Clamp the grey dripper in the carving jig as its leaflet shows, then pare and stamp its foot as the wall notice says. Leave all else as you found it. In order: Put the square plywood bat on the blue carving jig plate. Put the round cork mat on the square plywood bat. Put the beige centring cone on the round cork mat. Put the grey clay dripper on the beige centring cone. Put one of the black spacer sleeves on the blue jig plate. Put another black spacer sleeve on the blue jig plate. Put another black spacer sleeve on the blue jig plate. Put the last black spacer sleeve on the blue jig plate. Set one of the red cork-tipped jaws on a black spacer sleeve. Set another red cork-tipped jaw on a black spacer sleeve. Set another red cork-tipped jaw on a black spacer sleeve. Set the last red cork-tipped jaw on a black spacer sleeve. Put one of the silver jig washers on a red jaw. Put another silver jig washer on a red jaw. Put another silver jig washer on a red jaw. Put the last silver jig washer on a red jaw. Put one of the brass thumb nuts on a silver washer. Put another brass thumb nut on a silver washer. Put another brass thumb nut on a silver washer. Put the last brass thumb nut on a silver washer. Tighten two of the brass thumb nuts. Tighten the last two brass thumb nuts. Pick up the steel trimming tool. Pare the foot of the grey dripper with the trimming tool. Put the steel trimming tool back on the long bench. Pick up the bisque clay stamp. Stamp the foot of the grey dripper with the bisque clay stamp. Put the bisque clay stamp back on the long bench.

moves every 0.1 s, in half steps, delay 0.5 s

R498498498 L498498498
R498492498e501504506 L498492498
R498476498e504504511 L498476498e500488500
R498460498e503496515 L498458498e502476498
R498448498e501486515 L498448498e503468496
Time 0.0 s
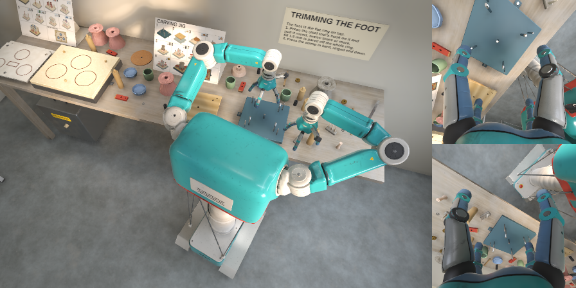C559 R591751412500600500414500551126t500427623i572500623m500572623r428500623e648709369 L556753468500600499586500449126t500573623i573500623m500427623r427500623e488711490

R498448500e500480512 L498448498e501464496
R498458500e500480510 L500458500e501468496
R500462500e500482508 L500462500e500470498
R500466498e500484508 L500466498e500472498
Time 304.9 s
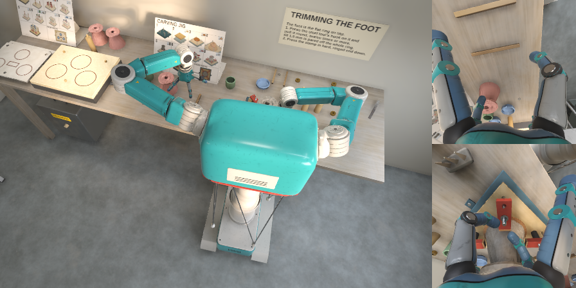C559 R577784457496600508406494533022t500482611i596500609m500518611r404500609e652735453 L463769497500600500532500405105t500559623i596500608m500441624r404500608e406709451

R626488501496500497500 L435502509500478500500t500492500m500512490
R628488501496500497500 L435502509500478502500t500492498m500512490
R626488501496500497500 L435502509500478502500t500493497m500511493
R622488502496500497500 L435502509500478500500t500491493m500511497
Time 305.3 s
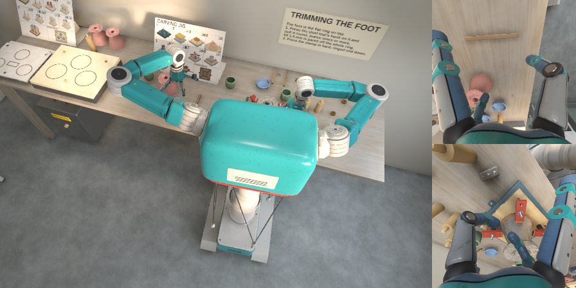C559 R598772457497600506406495533022t500482611i596500609m500518611r404500609e673726435 L451770499500600500544500410085t500552623i596500608m500453623r404500608e404705444

R612488502496500497500 L435502509502476500500t500488490m500510499
R587490501496500497500 L435502509502476500500t500488491m500506499
R563494500 L435502509500478500500t500491495m500504500
R533496500 L435504509500478500500t500494498m500502500
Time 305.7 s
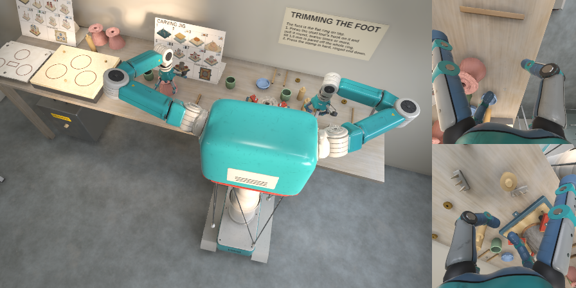C559 R622770457498600503406497533022t500482611i596500609m500518611r404500609e684720416 L439771501500600500557500418064t500544623i596500608m500467614r404500608e403703440

R510496500500500498500 L437504510500478502500t500495500
L439508508500478502500t500495500
L443514509500480500500t500495500
L445518507502480500500t500496498i499500501m500503498r501500501
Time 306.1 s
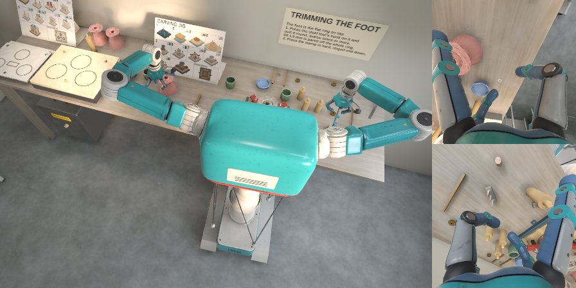C559 R646768457499600500406499534022t500482611i596500609m500518611r404500609e688713397 L425772503500600500571500429039t500531613i596500608m500478611r404500608e402701436

L450522506502482500500t500498500i499500500m500501500r501500500
L458530506500486500500i499500500m500499500
L466540505500490500500i500500499m500499501
L475544503500492500500r498500498
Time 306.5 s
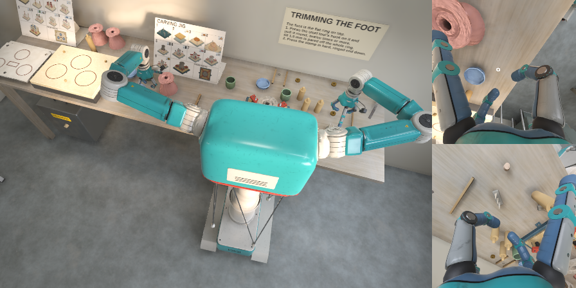C559 R650768457500600500406500533022t500482611i596500609m500518611r404500609e688712395 L410774506500600500582500443030t500523612i596500608m500480611r404500608e402702436

L482542500500492502500r498500498
L490544500i501500500r498500498
L494544501
L496546499r498500498
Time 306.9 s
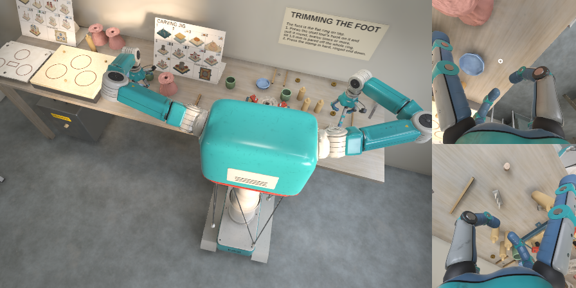C559 R650768457500600500406500534022t500482611i596500609m500518611r404500609e688712395 L400780507500600500589500453026t500520611i595500609m500480611r406500611e402705439

L498544500r498500498
L500544498r498500498e503516517
L500542498
L500536500
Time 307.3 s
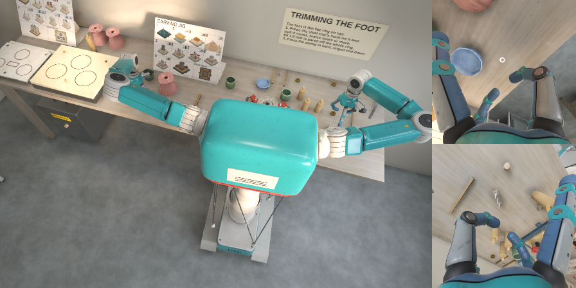C559 R650768457500600500406500534022t500482611i596500609m500518611r404500609e688712395 L397790508500600500591500457027t500520611i596500608m500480611r408500612e402710441

L498530500r496500497
L500526500
R500498498 L500522498
L500512498r497500497
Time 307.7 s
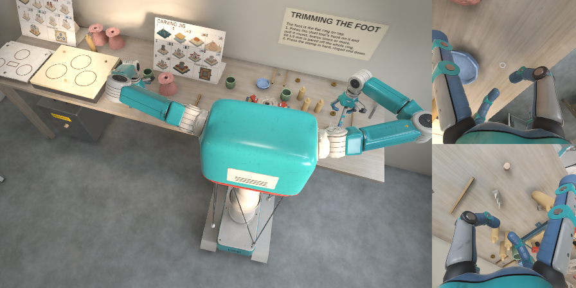C559 R650768457500600500406500534022t500482611i596500609m500518611r404500609e688712395 L397800508500600500591500457027t500520611i596500608m500480611r410500614e402713444

Lr497500497
Lr497500497
Lr498500498
hold
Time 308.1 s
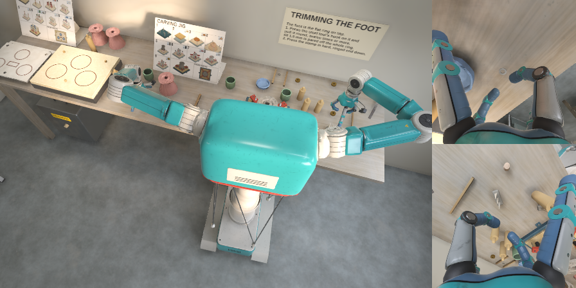C559 R650768457500600500406500534022t500482611i596500609m500518611r404500609e688712395 L397807508500600500591500457027t500520611i596500608m500480611r409500613e402716446

hold
L500516502r498500498
L499532506r498500498
L499536504
L500530502
L500516498
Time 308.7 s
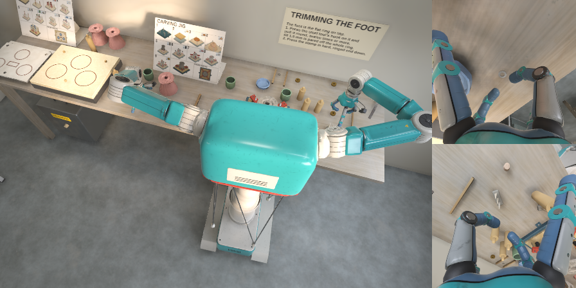C559 R650768457500600500406500534022t500482611i596500609m500518611r404500609e688712395 L397808508500600500591500458027t500520611i596500608m500480611r408500612e402717446

L500506498r495500496
hold
Lr495500496
Lt500497501m500504501r496500496
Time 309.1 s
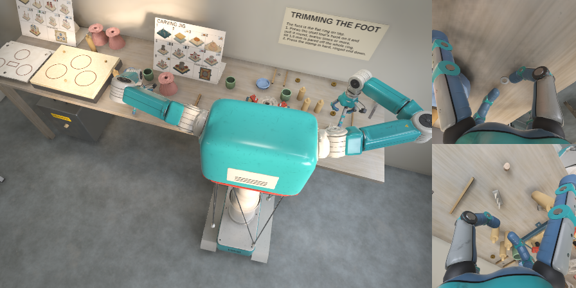C559 R650768457500600500406500534022t500482611i596500609m500518611r404500609e688712395 L397815509500600500591500458027t500520611i596500608m500480611r410500614e403722449

Lt500496501
Lr499500499
Lt500496500m500505500
Lm500505500
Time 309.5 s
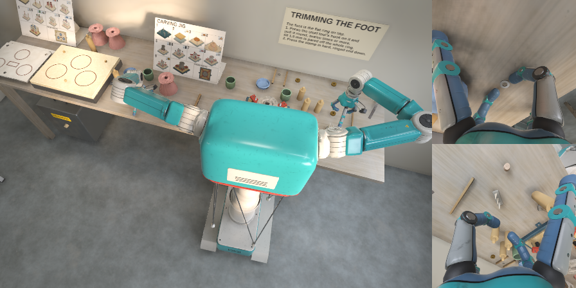C559 R650768457500600500406500534022t500482611i596500609m500518611r404500609e688712395 L397816509500600500591500458026t500520610i596500608m500480611r407500612e403722449

Lt500497500
Lt500497501m500504501
Lt500497501m500504501
Lt500497501m500504501
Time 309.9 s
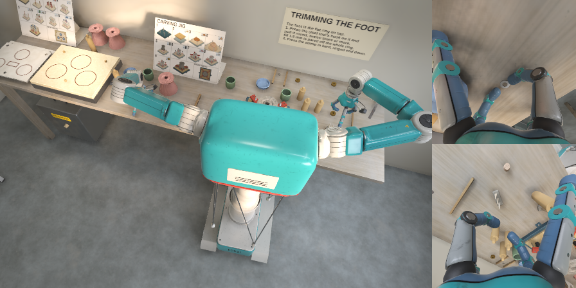C559 R650768457500600500406500534022t500482611i596500609m500518611r404500609e688712395 L397815509500600500591500458020t500517611i596500608m500483611r406500611e403722449

Lt500501500m500501499
Lt500498498i498500502m500504497r500500499
Li495500504m500505496r503500502
Lr505500504
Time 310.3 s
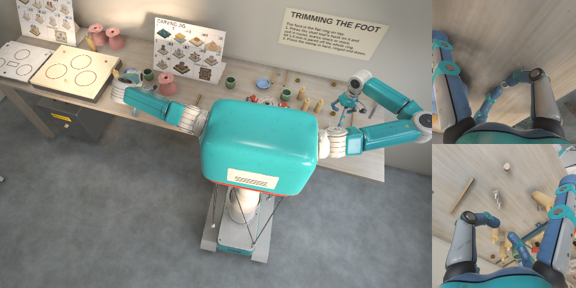C559 R650768457500600500406500534022t500482611i596500609m500518611r404500609e688712395 L397816509500600500591500458013t500513610i596500608m500487610r406500610e403722449

Li495500504m500505498r504500503
Li495500504r504500503
hold
hold
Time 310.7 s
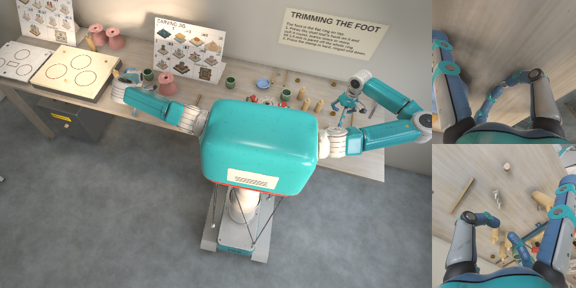C559 R650768457500600500406500534022t500482611i596500609m500518611r404500609e688712395 L397816509500600500591500458011t500513610i596500609m500488610r406500611e403722449

L500494498
L500482498
L500460500t500497498i495500504r503500502
L500436500i495500504
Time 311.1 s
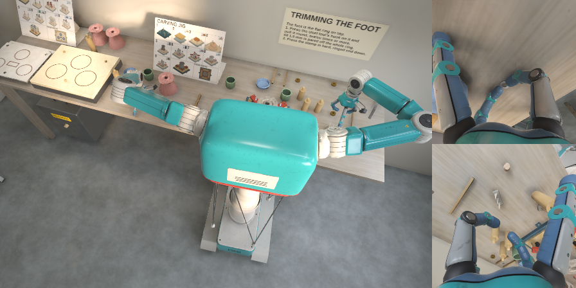C559 R650768457500600500406500534022t500482611i596500609m500518611r404500609e688712395 L397816509499600500591500458011t500513610i594500610m500488611r409500613e403722449

L500408498i494500504
L502386498500498498500
L511376498500496498500
L525378499500492500500i497500502
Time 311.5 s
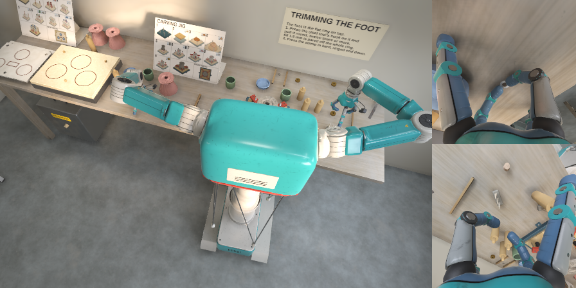C559 R650768457500600500406500534022t500482611i596500609m500518611r404500609e688712395 L397813509500600500591500458011t500513610i591500613m500488611r414500617e403721448

L558402497500482500500i497500502
L591430494498470500500
L616462493498464500500
L624486492498460500500
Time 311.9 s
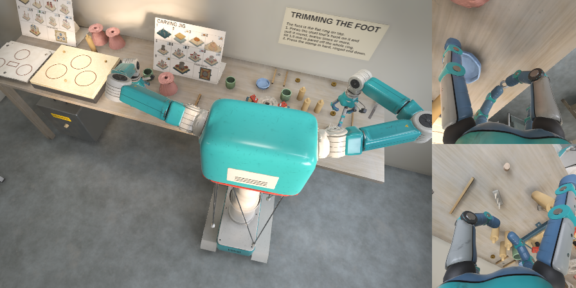C559 R650768457500600500406500534022t500482611i596500609m500518611r404500609e688712395 L397790509500600500591500459011t500513610i584500618m500488611r417500619e402709442

L628498491498458498500
L628498491498458498500
L628498491498458500500
L628498491498458500500e519526557
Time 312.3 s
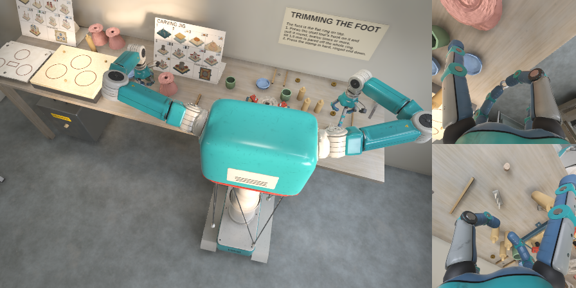C559 R650768457500600500406500534022t500482611i596500609m500518611r404500609e688712395 L411774508500600499596500473011t500513610i582500619m500488611r417500619e402703439

L628498491498458500500
L628498491498458500500
L629500489498458500500
L628498491500458500500
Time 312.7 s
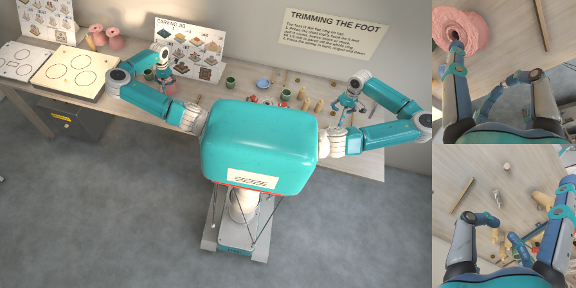C559 R650768457500600500406500534022t500482611i596500609m500518611r404500609e688712395 L439774506501600498600499503011t500513610i582500619m500488611r417500619e403706444

L628498491498458500500
L628498491498458500500e580524581
L629498489498458500500
L629498489498458500500
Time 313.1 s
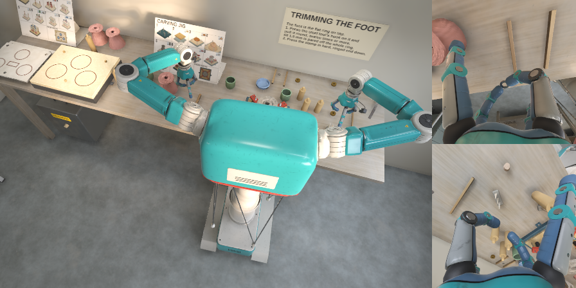C559 R650768457500600500406500534022t500482611i596500609m500518611r404500609e688712395 L466774504501600496595500532011t500513610i582500619m500488611r417500619e409713458

L627498489498460500500
L626498491498460500500
L626498491498458502500
L629498489498458502500
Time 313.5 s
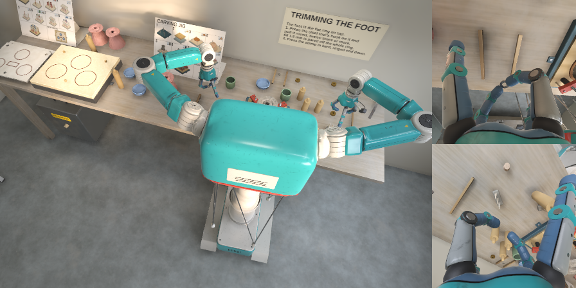C559 R650768457500600500406500534022t500482611i596500609m500518611r404500609e688712395 L497774502502600495579501562011t500513610i582500619m500488611r417500619e428721480

L627498489498458500500
L620504490498460500500
L598526491498468502500
L569552493500478500500
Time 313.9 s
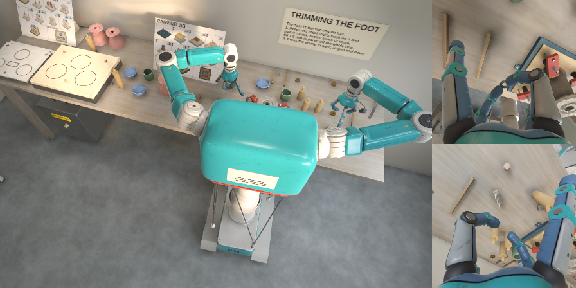C559 R650768457500600500406500534022t500482611i596500609m500518611r404500609e688712395 L525774500503600493557504582011t500513610i582500619m500488611r417500619e452724492

L535560497500488500500
L511552498
L500530498
hold
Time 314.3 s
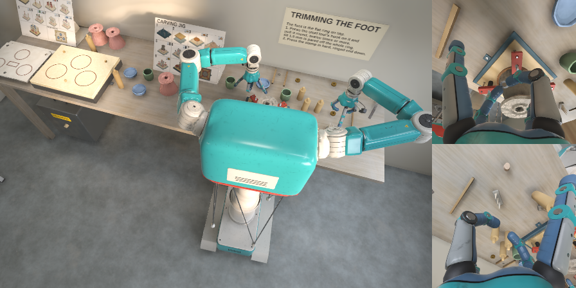C559 R650768457500600500406500534022t500482611i596500609m500518611r404500609e688712395 L548775498504600492534506594011t500513610i582500619m500488611r417500619e471725495

hold
hold
L495508503
L495518505
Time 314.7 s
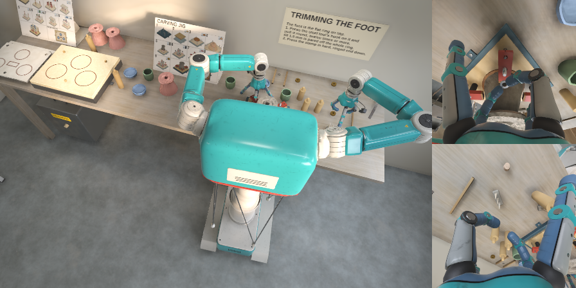C559 R650768457500600500406500534022t500482611i596500609m500518611r404500609e688712395 L555787498503600492526507596011t500513610i582500619m500488611r417500619e480732494

L498518502
L500512498
L500510498
L500512498
L500518498
